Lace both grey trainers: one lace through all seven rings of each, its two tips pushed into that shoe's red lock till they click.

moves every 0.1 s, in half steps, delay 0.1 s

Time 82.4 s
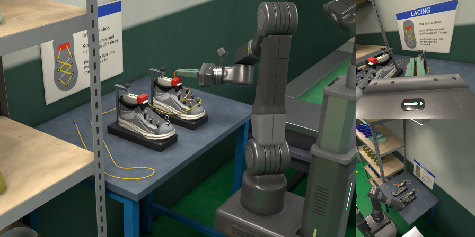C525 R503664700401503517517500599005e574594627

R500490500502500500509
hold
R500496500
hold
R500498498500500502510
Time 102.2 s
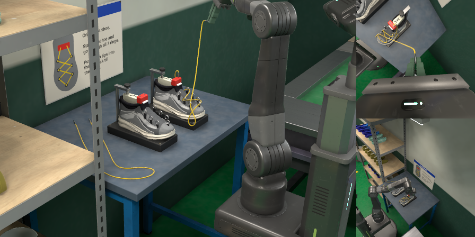C525 R532624722473594519473474593005e571594624

R496588483488540499500
R494612481484550498500
R494626477482556498500
R496632476482560498500
R499634474480560498500
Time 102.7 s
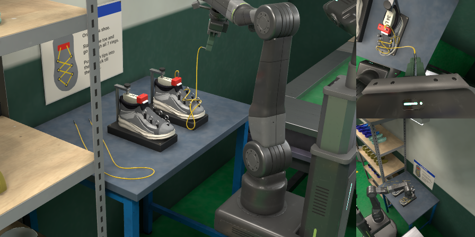C525 R531652718482597516516487598005e573593621

R503632474480556496500
R513624471484544494500
R524612466486532495500
R538600462489520493500
R546592463491512491500
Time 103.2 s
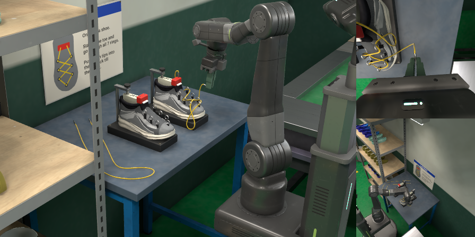C525 R535686710491599506554500584005e570594625

R552584461493506489500
R554578461493502489500
R550562465495500491500
R541544470
R533524475498498498500
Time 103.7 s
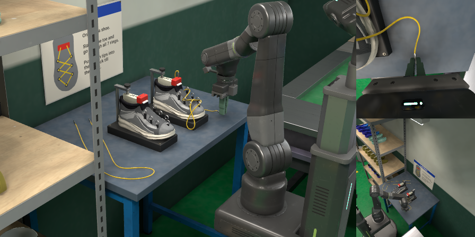C525 R548706700499600501557500582005e569594627

R526512481
R515504489
hold
hold
hold
R498500498500500500509
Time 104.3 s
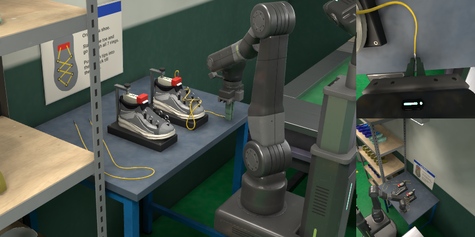C525 R553709697500600500557500582005e571594626

hold
R500498500
hold
hold
hold
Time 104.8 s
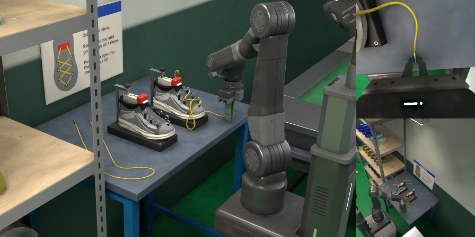C525 R553709697500600500557500582014e571594626

R496500502
R487500507
R481500512
R478500516
R480502514
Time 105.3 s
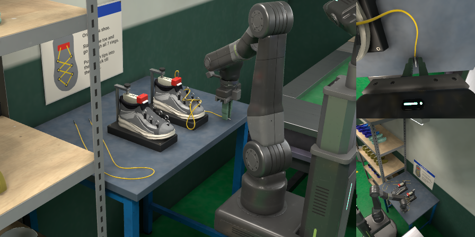C525 R550709699500600500557500582014e569594627

R485502511
R489502505
R496502502
hold
hold
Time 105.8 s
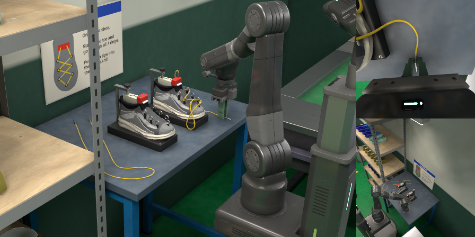C525 R547709701500600500557500582014e567595630

R498502500500500500486
hold
hold
hold
hold
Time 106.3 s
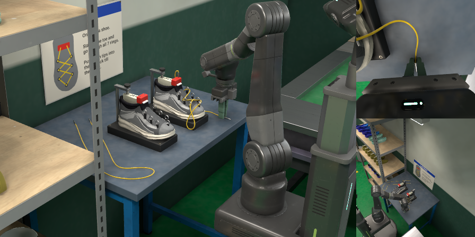C525 R547709701500600500557500582004e567595630

hold
R500494500502506502500
R498478500503520506500
R494460499503540512500
R490444501504558519500
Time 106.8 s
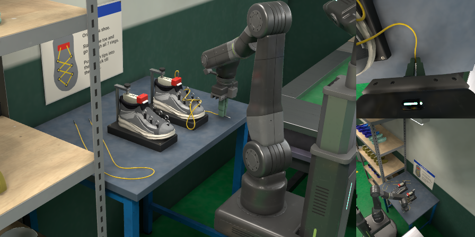C525 R546706701497600502565501576004e569594628

R481438504502570522500
R473440505499576526500
R463450506497578530500
R455458507495580532500
R451464509493578533500
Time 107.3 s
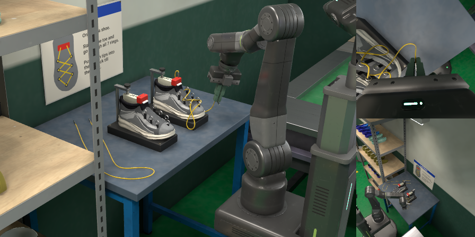C525 R539691703477597510596521518004e575593617

R449468509493578533500
R453472509493572531500
R457478508493562527500
R464486500496544520500
R471498493497526512500
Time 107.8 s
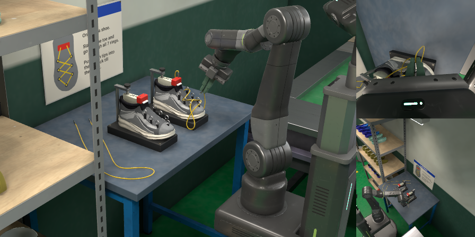C525 R527684705462589524578545456004e578593611

R481504490499512506500
hold
R498500498
hold
hold
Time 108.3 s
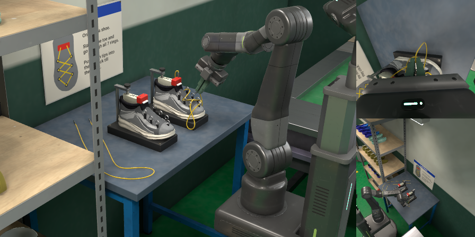C525 R523684704461588527572547450004e579593610

hold
R495500491
R489500485
R486498480
R484500478
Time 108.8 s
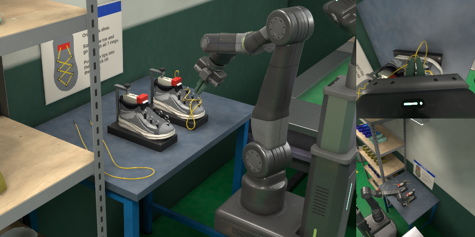C525 R522684702461588527572547450004e580593609

R486500478
R488500481
hold
R496500496
hold
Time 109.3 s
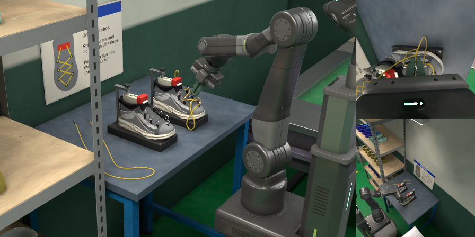C525 R519684697461588527572547450004e582594608

R500500500
R500500500500500500510
R500500500500500500509
hold
hold
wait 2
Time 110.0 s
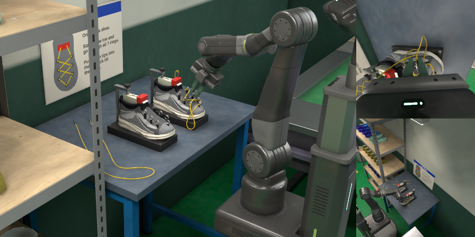C525 R519684697461588527572547450013e582594608

R500496500
R507486495498500500500
R509476489496498502500
R502480482485492507500
R490490477477488510500
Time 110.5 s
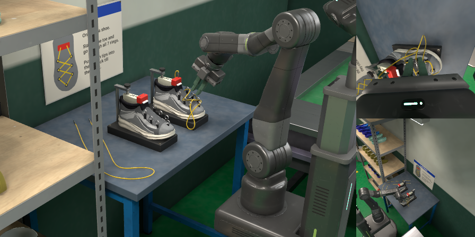C525 R520681696460588524573547450013e583594606

R482504478477488512500
R480514482481488510500
R481520492
R486522499496498502500
R492514499
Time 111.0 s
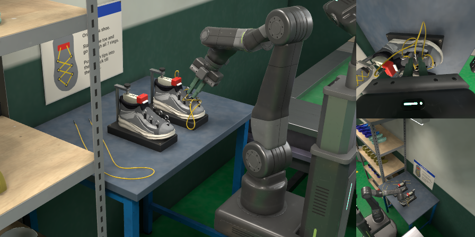C525 R516684692452587506574544449013e579593610

hold
hold
hold
R498502500500500498493
R498502500500500498493
R498502500500500500494
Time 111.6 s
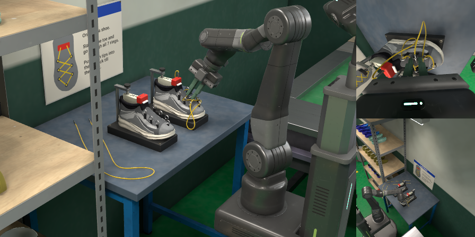C525 R515685692452588506574544449013e578593611

hold
R500502498500500500495
hold
hold
hold
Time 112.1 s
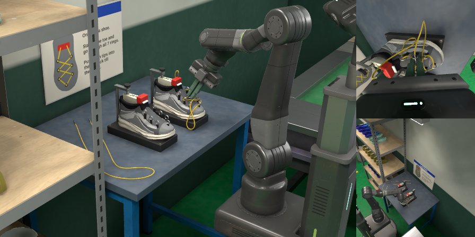C525 R515685691452587506574544449004e579593611

R498500498
R493496487
R488486477502496498500
R491466475507492495500
R491448475511486493500
R481426472513482491500
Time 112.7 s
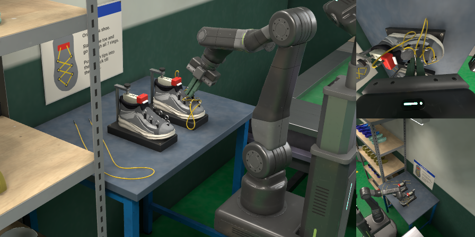C525 R513680687454589507577544453004e582594608

R465410466513482489500
R454398461513480487500
R448392458515478488500
R448388458515478488500
R446388458515478488500
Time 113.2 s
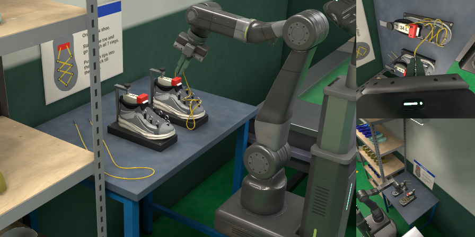C525 R503653677462592512588539475004e590595605

R446390458513478487500
R446392460513478489500
R453402465513480489500
R461420470511484491500
R470446479507486493500
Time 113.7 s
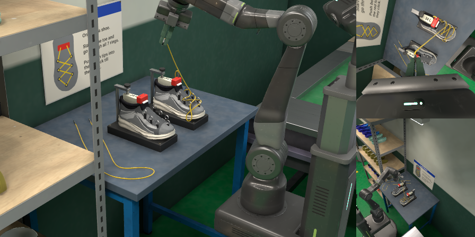C525 R489625666470594518595531497004e586594612

R481472488505486494500
R494506497505484494500
R504538502503480494500
R511572509503470490500
R515596514503458486500
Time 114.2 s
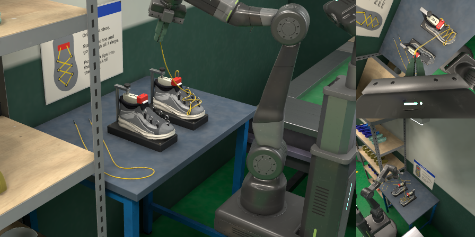C525 R487625664473595517596525514004e581593614

R518616516504450484500
R520626516504446484500
R522630516506446483500
R523630514506446483500
R529628511504448482500
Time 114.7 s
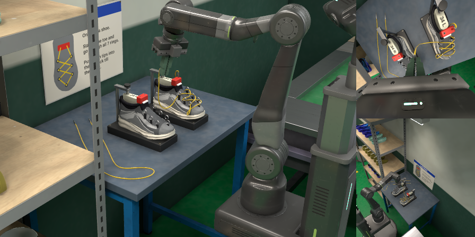C525 R492658669481598510580509559004e581593613

R536624504502456484500
R543610490499468486500
R548596479499478488500
R556584468497488490500
R560578460495494489500
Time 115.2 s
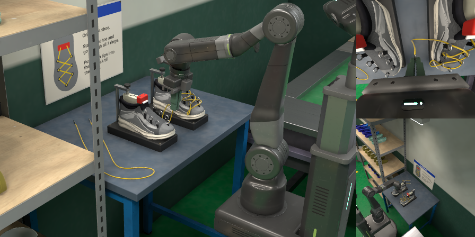C525 R503689667492600506558500581004e577593615

R563574458493498489500
R560570460493500491500
R552554465495500493500
R541536470
R533520475498500498500
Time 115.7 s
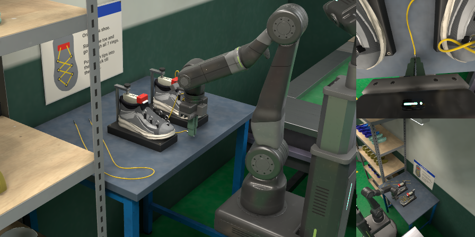C525 R518707656499600501557500582004e579593614

R526510483
R515504489
hold
hold
hold
R500502500500500500510
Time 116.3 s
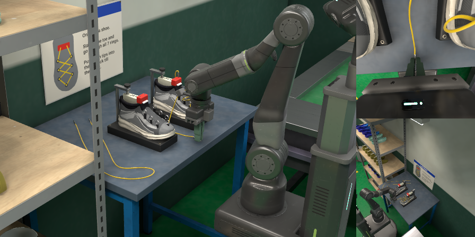C525 R523709653500600500557500582004e583594612

hold
hold
hold
R491500505
R480498514
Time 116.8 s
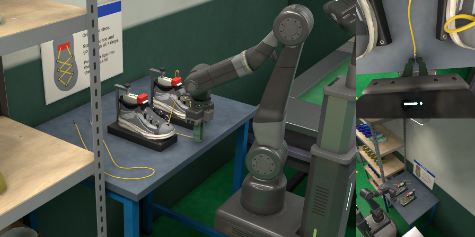C525 R523709653500600500557500582014e583594612

R474500517
R476504518
R483504512
hold
R498502502
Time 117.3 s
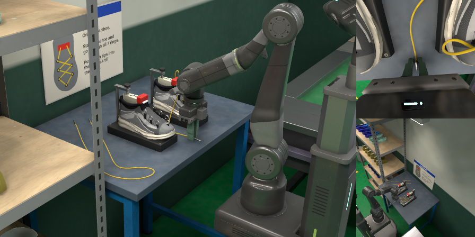C525 R517709657500600500557500582014e576593615

hold
hold
hold
hold
hold
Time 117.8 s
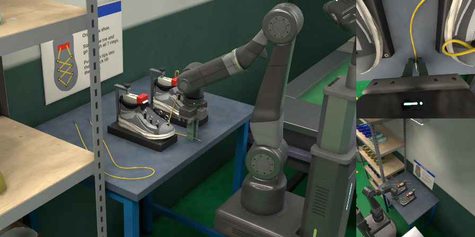C525 R517709657500600500557500582014e576593615

R500502502500500500486
hold
hold
hold
hold
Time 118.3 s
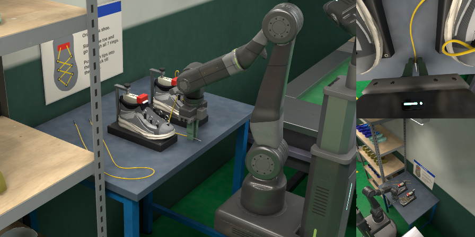C525 R517709657500600500557500582007e576593615

hold
hold
R500488500504490502500
R498470502507476507500
R495448506513456511500
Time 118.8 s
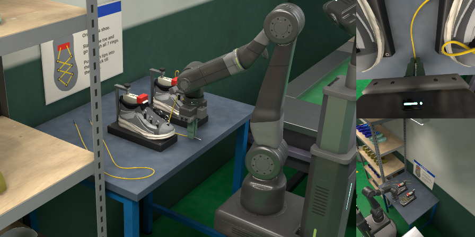C525 R517708657499600502552499585004e577593615

R491430511521438514500
R482428518527428513500
R473436527533424511500
R464446537537424508500
R459456542540424506500
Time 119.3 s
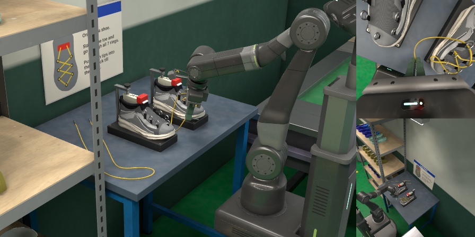C525 R512690662481596519494480598004e594595609

R455462546542424506500
R453464547542424506500
R457470542538432506500
R466476537534444505500
R479486532524462502500
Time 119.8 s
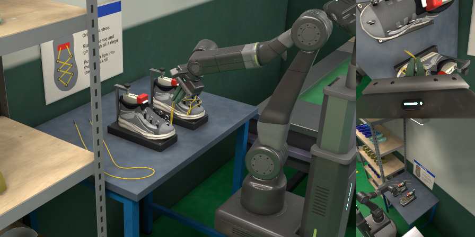C525 R501681674458585532440448561004e595595607

R493498531512480501500
R500504522504492500500
R501502508502496500500
hold
hold
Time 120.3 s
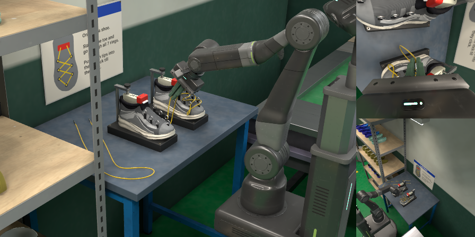C525 R499680679453582533433442546004e592595607

hold
hold
R503500506
R509500515
R514500520
R516500522
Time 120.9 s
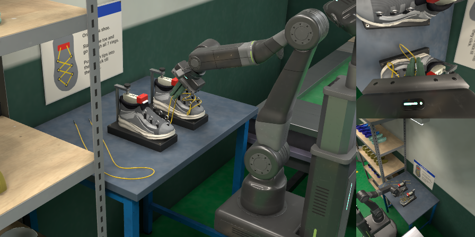C525 R500680681453582532433443546004e591595606

R514500520
R510500517
R507500511
hold
hold
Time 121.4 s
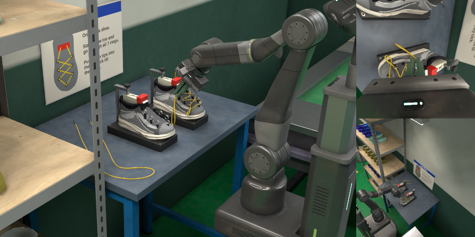C525 R503680685453582532432443546004e590595606

hold
hold
hold
hold
hold
hold
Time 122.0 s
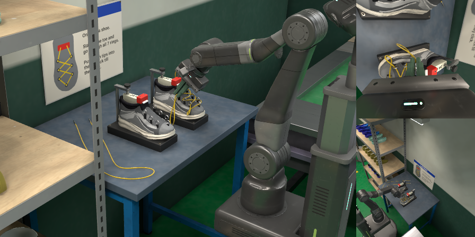C525 R503680685453582533433443546004e590595606

hold
hold
E498500
E482500
E453500
E419500
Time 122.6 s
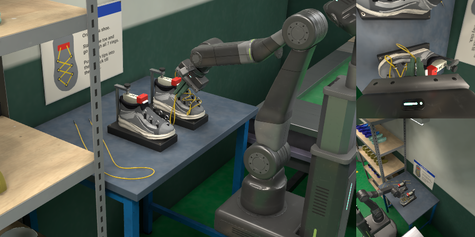C525 R503680685453582533433443546004e590595606

E392500
E381500
E389500
E415500
E449500
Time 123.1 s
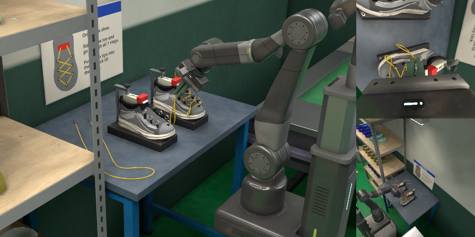C525 R503680685453582533433443546004e590595606

hold
hold
hold
hold
hold
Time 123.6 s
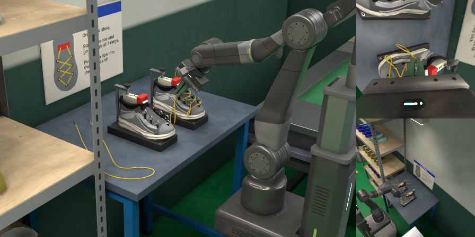C525 R503680685453582533433443546004e590595606

hold
R500500500500500500510
R500500500500500500509
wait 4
R502496499
R509484496503502500500
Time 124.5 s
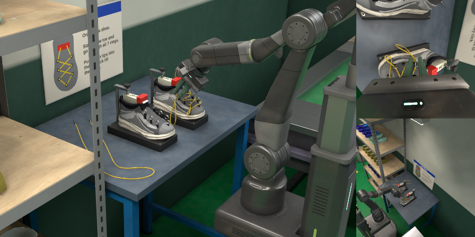C525 R503680685453582533433443546013e590595606

R517478496507506500500
R523484505518512502500
R523496518527516503500
R515506524527516503500
R503514522518512502500
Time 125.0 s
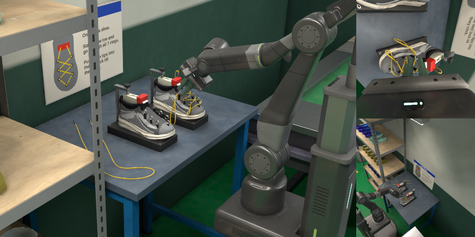C525 R508677687455576546437436544013e596596602

R494520519510506500500
R492518516
R493510507
hold
R500500500
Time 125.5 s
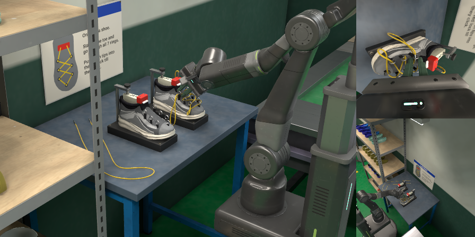C525 R507681691457572555440432542013e592595605

hold
hold
R500500500500500500487
hold
hold
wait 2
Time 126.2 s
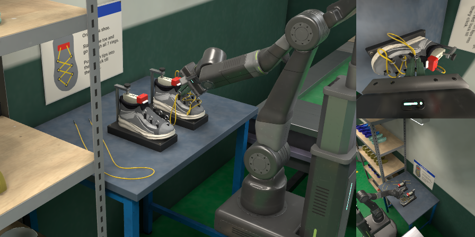C525 R507681691457572555440432542004e592595605

R506496505498500501500
R516490516
R519474513493506500500
R516456501484510502500
R500434490480512502500
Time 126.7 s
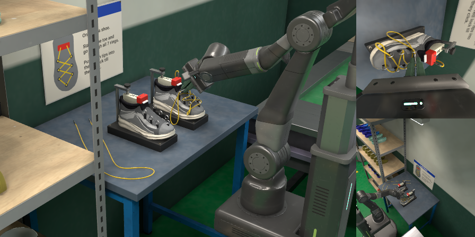C525 R510677693458574553441433546004e593595604

R484420482478514501500
R469404478477516499500
R460388475476518500500
R456380472474518501500
R458378471473518500500
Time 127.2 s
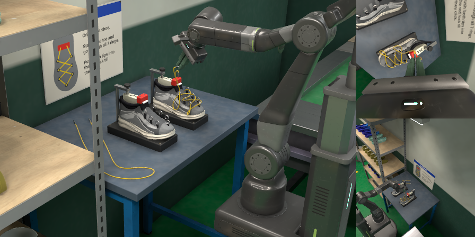C525 R504651687464583542451445567004e596596604

R458378471473518500500
R456378472473520500500
R460386475474518501500
R463396475476516500500
R471418479481514501500
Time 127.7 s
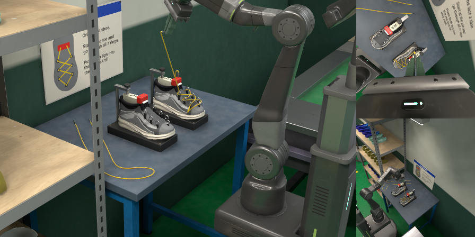C525 R493619680470592526464464586004e583594612

R478446486487512499500
R488482494490512500500
R495516496493514500500
R502554499493522500500
R503584498490532500500
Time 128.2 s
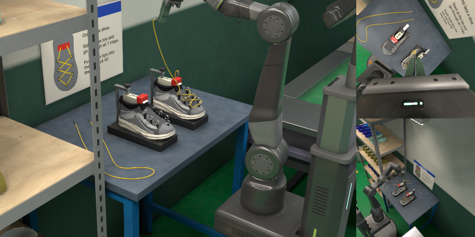C525 R489613677473594520476474593004e573593616

R503608500487540499500
R504624499484546499500
R504634499484548499500
R503636498484550499500
R505634497484550499500
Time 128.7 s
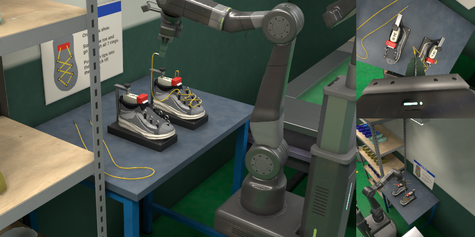C525 R489645677482597516515487598004e576593615

R507634495483548497500
R515628490483544497500
R525620480486536498500
R541604471489526495500
R552590463491516494500
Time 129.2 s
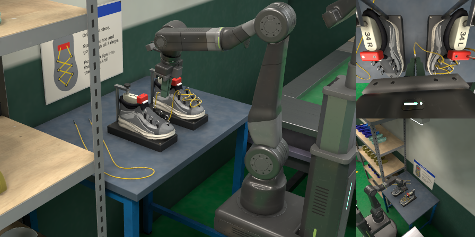C525 R494680673489599508552499585004e571593617

R562578456493508493500
R567572453494504492500
R570568453494500492500
R570564453494500492500
R562552459495500493500
